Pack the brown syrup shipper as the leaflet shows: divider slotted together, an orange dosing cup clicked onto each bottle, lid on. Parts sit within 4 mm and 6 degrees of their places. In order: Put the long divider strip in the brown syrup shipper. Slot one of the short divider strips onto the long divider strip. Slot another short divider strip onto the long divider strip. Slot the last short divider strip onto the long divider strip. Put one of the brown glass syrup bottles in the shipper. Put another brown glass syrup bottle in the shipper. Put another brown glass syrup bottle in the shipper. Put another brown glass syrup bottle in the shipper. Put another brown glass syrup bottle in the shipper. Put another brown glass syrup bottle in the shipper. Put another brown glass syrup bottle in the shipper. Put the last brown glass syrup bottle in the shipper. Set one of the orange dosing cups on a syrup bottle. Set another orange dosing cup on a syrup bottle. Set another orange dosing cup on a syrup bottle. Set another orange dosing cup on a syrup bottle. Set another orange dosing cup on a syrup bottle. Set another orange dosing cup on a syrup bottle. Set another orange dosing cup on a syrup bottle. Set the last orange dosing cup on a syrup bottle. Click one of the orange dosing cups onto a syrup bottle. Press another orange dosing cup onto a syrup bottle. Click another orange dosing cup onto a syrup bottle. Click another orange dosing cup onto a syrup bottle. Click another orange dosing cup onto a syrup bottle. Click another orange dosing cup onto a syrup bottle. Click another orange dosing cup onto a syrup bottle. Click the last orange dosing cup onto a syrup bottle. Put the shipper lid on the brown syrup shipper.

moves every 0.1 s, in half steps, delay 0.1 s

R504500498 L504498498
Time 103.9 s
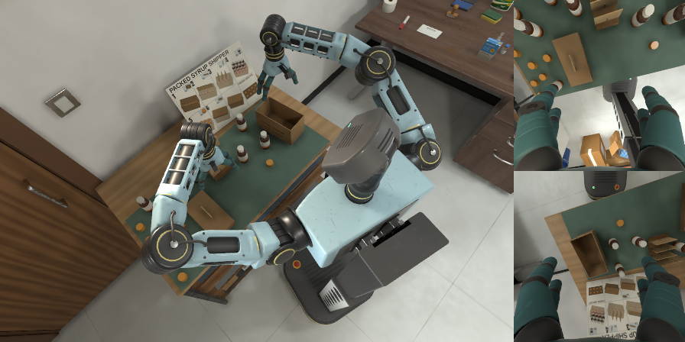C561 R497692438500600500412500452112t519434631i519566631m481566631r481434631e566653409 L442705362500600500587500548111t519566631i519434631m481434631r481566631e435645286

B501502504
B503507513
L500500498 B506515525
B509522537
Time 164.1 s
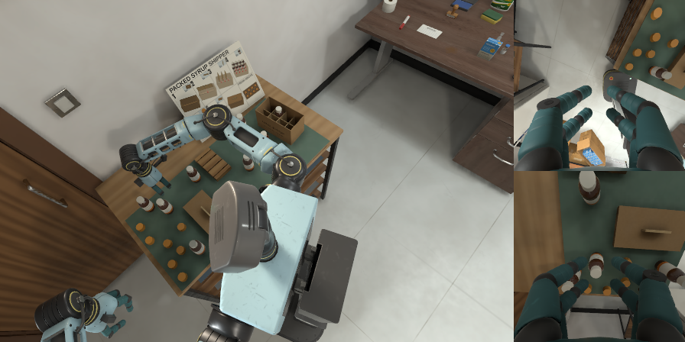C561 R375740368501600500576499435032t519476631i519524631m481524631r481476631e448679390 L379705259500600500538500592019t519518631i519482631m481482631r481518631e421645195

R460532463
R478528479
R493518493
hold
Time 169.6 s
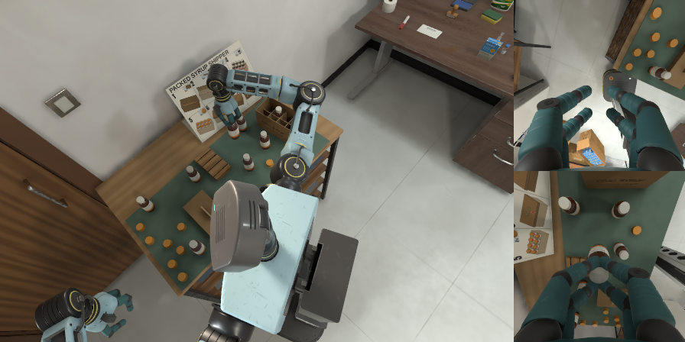C561 R451720430499600499576500435000t519495631i519506632m481505631r481493631e523685412 L380705260500600500538500592019t519518631i519482631m481482631r481518631e421645195

R605496581
R603498581e537522480
R603502581
R599508578
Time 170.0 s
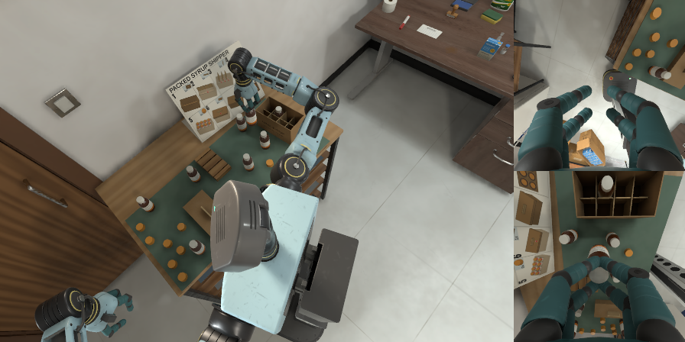C561 R472720447499600499576500435000t519495631i519506632m481505631r481493631e534690408 L380705260500600500538500592019t519518631i519482631m481482631r481518631e421645195

R588516569
R574522555
R548524536
R528524519
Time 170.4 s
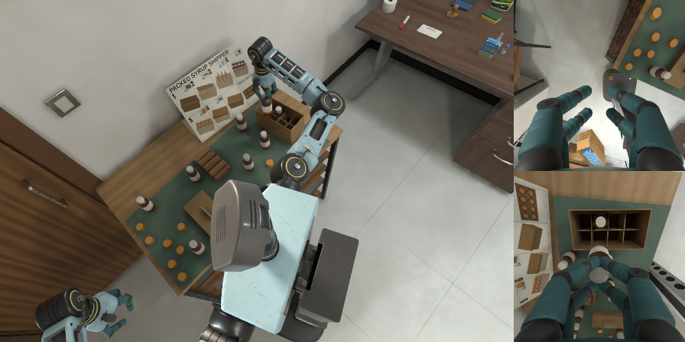C561 R485723458499600499576500435000t519495631i519506632m481505631r481493631e537691406 L380705260500600500538500592019t519518631i519482631m481482631r481518631e421645195

R513516508
hold
hold
hold
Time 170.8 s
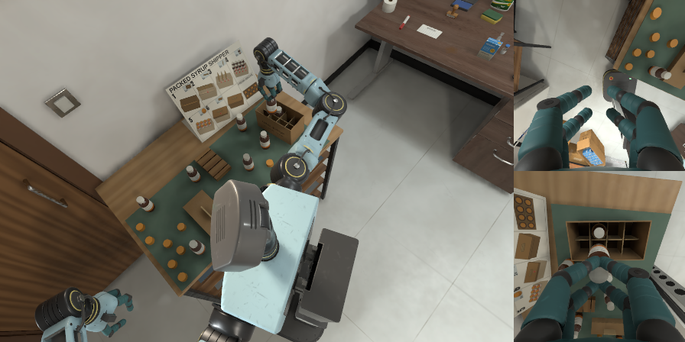C561 R489726461500600500576500435000t519495631i519506632m481505631r481493631e538691405 L379705260500600500538500592019t519518631i519482631m481482631r481518631e421645195

hold
hold
R501496494
R499496492
hold
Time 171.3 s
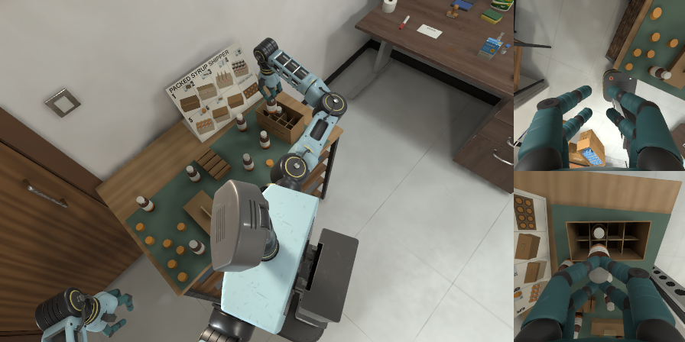C561 R489726460500600500576500435000t519495631i519506632m481505631r481493631e538691405 L380705260500600500538500592019t519518631i519482631m481482631r481518631e421645195

hold
hold
R498518498
R494538499500502498500e498508500
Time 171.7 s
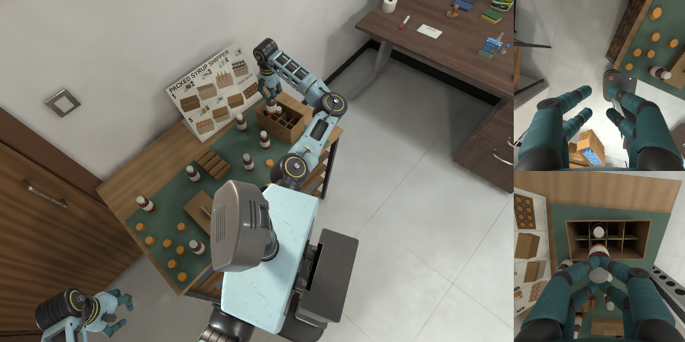C561 R489726460500600500576500435000t519495631i519506632m481505631r481493631e538691405 L380705260500600500538500592019t519518631i519482631m481482631r481518631e421645195

R494552497
R495552495
R498550496
R502550496
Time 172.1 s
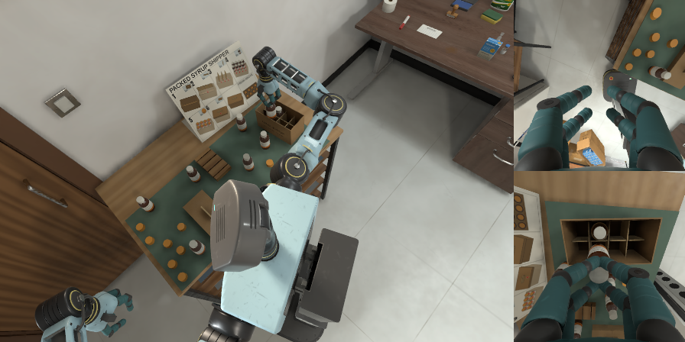C561 R487736460501600499575499434000t519495631i519506632m481505631r481493631e538692405 L379705260500600500538500592019t519518631i519482631m481482631r481518631e421645195

R506558499500500502500
R508570501498500504500
R506570501
R504564498e502508496
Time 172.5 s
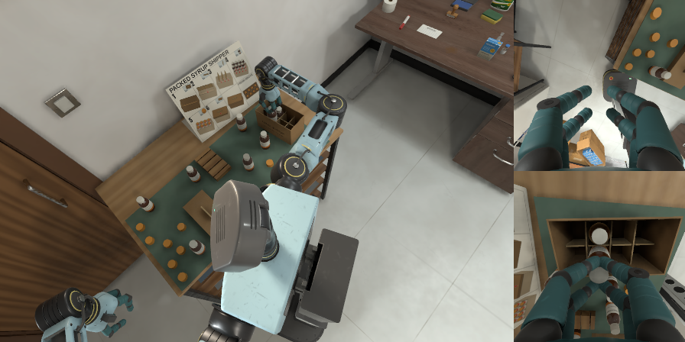C561 R488748460500600498575499434000t519495631i519506632m481505631r481493631e539692404 L380705260500600500538500592019t519518631i519482631m481482631r481518631e421645195

R502550498
R502536498
R502520498
R502506496
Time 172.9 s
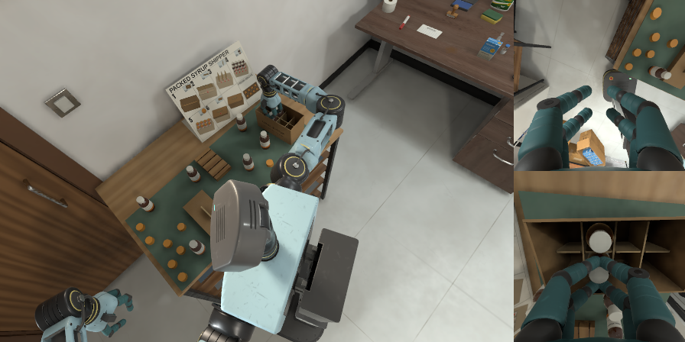C561 R488757461500600498575499434000t519495631i519506632m481505631r481493631e539693404 L380705260500600500538500592019t519518631i519482631m481482631r481518631e421645195

hold
R502500498i500483491
Rt499505496i500489494m500491494r500509495
Rt499495499i500502498m500503498r500498499
